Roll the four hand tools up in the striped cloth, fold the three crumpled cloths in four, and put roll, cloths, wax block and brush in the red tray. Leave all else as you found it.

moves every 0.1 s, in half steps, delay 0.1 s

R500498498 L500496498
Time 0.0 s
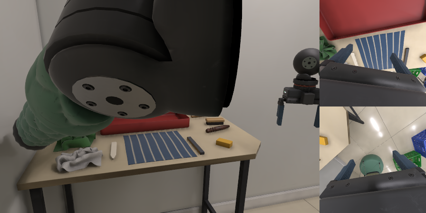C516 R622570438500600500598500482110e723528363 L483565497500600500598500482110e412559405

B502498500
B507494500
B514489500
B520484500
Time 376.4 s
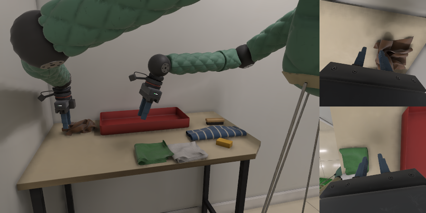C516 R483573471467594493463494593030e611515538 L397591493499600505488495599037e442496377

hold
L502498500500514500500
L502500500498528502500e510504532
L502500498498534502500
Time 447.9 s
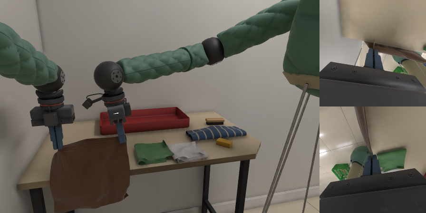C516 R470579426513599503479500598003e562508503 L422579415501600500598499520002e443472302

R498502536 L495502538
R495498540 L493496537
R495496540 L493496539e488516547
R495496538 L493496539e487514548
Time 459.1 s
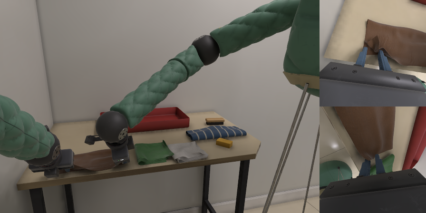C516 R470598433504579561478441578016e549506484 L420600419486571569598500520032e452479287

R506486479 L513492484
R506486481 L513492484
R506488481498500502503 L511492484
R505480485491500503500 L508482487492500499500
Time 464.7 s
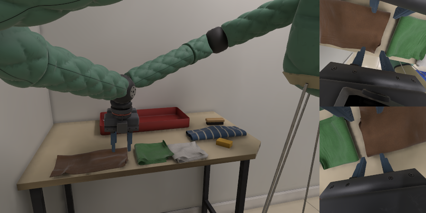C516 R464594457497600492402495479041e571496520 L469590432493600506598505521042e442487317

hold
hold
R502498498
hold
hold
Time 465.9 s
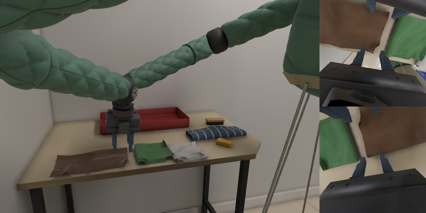C516 R464594457497600492402495479041e571497520 L469591433493600506598506520042e442488317

R504516499
R505526497
R505528495
R505522497
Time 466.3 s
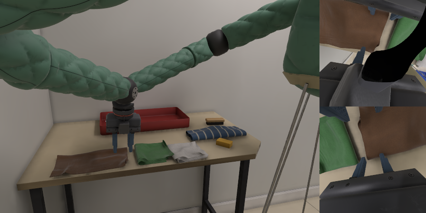C516 R465599457497600491402495479041e571499519 L469591433493600506598506520042e442488317

R504512499
R504506501
R502504500
R504504499500500502494
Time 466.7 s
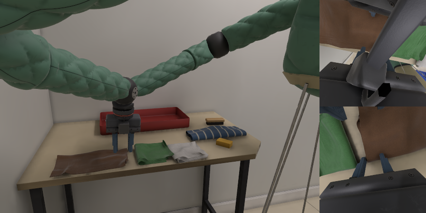C516 R465602457497600492402495479041e571502518 L469591433493600506598506520042e442488317

hold
R506500499500500502487
hold
R504500501499502504494
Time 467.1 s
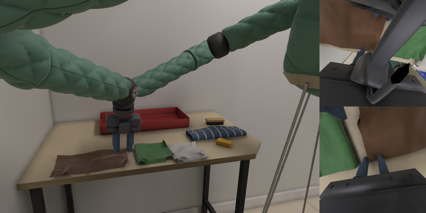C516 R465602457495600492402494479027e572502518 L469591433493600506598506520042e442488317

hold
R506500501499500504493
R506500499499500506500
R506498499499500504493
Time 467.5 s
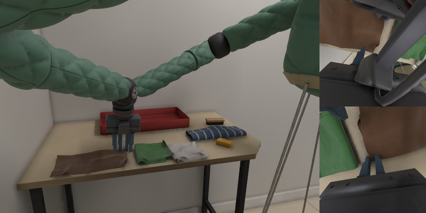C516 R465602457492599491403490480014e573502520 L469591433493600506598505520042e442488317

R506500499500500502493
R504502499
R504502499
hold
hold
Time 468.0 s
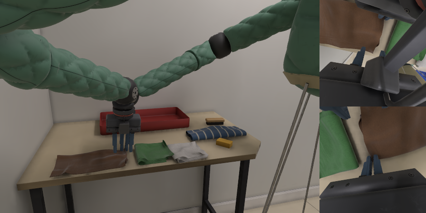C516 R466602457491599491403489480008e574502521 L469591433493600506598505520042e442488317

R504496499
R504486499e489494492
R502480498
R502476498
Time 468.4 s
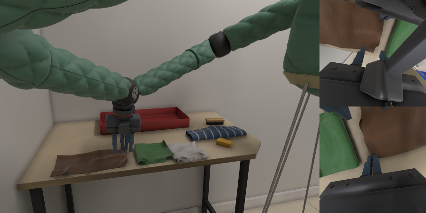C516 R466600457491599491403489480004e574500521 L469591433493600506598505520042e442487317

R502474498500500500495
R502472500
R502478500
hold
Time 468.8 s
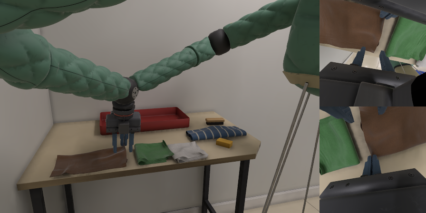C516 R466595457491599491403489480003e574498522 L469591433493600506598506520042e442487317

hold
hold
hold
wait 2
R502496498498500500500 L502508502
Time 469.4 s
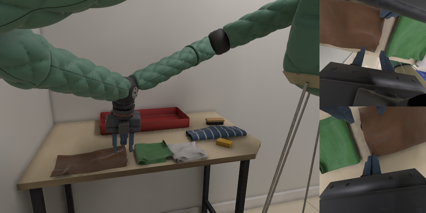C516 R466595457491599491403489480003e574498522 L469591433493600506598505520042e442487317

R502496498496498499500 L501518506
R502498500496498499500 L503522509
R502498500496500499500 L501522508
R504498501494500499500 L501522508
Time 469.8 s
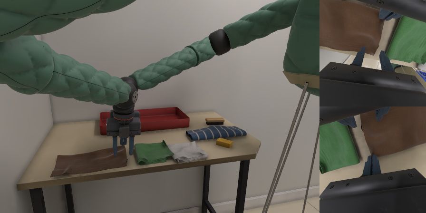C516 R466595457492599488403490480003e574499522 L469596434493600506598505520042e442490320

R504496501 L501520506
R504496501498500500500 L503516505
R502496498 L502510500
L502508498
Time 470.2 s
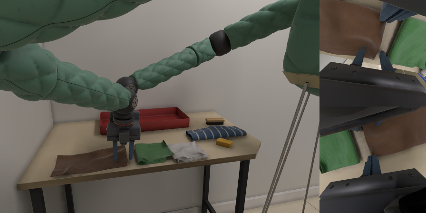C516 R466595457493599486403490480003e575499523 L469600435493600506598505520042e443493321

L502508498
L502508500
L502506500500500500493
L504502501
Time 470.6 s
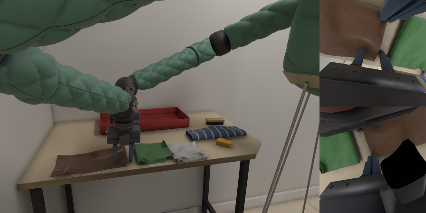C516 R466595457493599486403490480003e575499523 L469602435493600506598505520042e443494322

L504498501500500502485
L504498501
L506498499499500504493
hold
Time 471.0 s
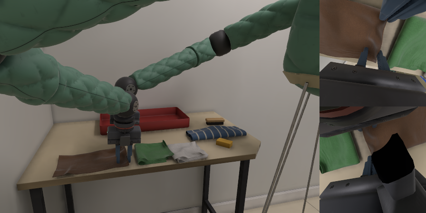C516 R466595457493599486403490480003e575499523 L469603435492599505598507520020e443494322

L506498501499500504493
L504498501499500504500
L506498501499498504493
L506498499500498502493
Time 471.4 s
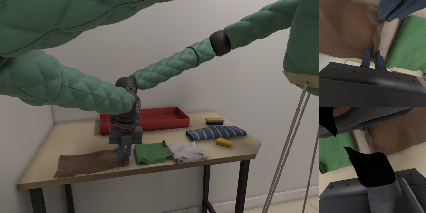C516 R466595457493599486403490480003e575499523 L469602435489599505597510521005e443495323

hold
L504498501
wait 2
L504496499
R502494500 L504486499
R502490500 L504474499e493486503
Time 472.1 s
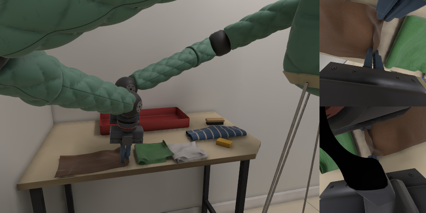C516 R466595457493599486403490480003e575499523 L470602435489599505597510521005e443495323

R502488500 L504466499
R504488501 L505466497500500500495
R502488500 L505468497
R502488500 L503470496
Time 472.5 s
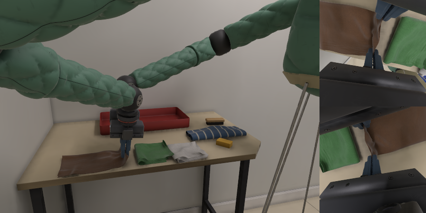C516 R466594457493599486403490480003e575498523 L470596435489599505597510521003e442491322

L502480498
hold
hold
hold
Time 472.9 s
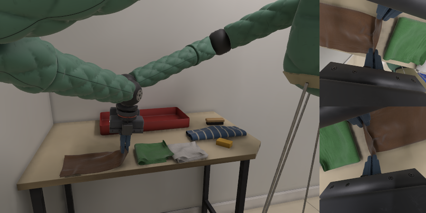C516 R466593457493599486403490480003e575498523 L470593435489599505597510521003e442490321

hold
R498486500 L500484500
R494474501 L496472501
R491460503e485482495 L490460500
R489452504e483478495 L486452501
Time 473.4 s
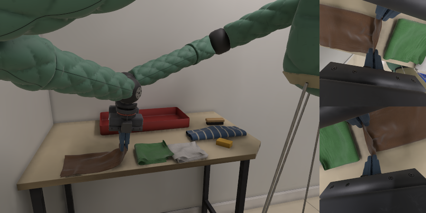C516 R464589457493599486403490480003e574495524 L469589435489599505597510521003e441488320

R485448505e483478493 L485448503
R485446505 L487446504
R485448503 L485446503
R487446506 L485446503
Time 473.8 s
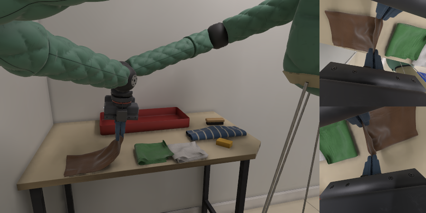C516 R460578458493599486403490480003e572489525 L465578436489599505597510521003e440483318

R490444508 L491446504
R494442511 L494442509
R499440516e493472505 L499438516
R502438521e496468509 L503436519e492482521
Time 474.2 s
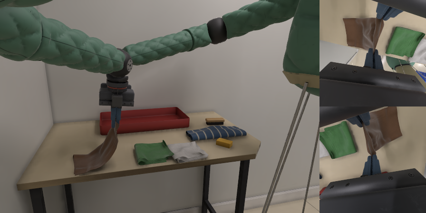C516 R458566460493599486403490480003e572483527 L463566438489599505597510521003e440479317

R504436521e499470508 L504434521
R504434521e497472506 L505434519
R504434521e499474506 L507434519
R504436521e499474506 L505436519
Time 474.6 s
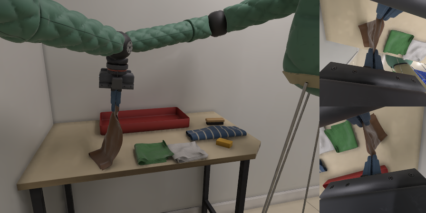C516 R458553465493599486403490480003e574475531 L463553442489599505597510521003e438474320

R508446524 L506446523
R509454530 L511454530
R513470539 L514468537498500500500
R517480544500500498500 L517478544
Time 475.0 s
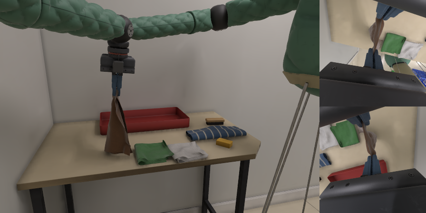C516 R459542471493599486403490480003e577470535 L464542448489599505597510521003e436473327

R517482544 L517480544500500498500
R516480546500500498500 L517480542
R517480544e507492507 L517480542
R517480542502500498500 L519480542500500498500
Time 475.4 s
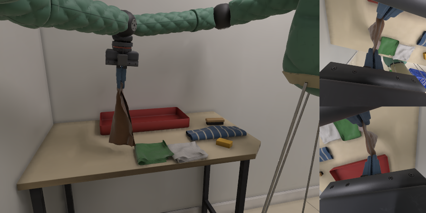C516 R462538481494599485402491480003e582467539 L467538458490599505597509521003e435475337

R518482544 L519480542
R519484542500500498500 L519482542
R526486537500500498500 L526486537500502498500
R535490533502500498500 L535490531e500506547
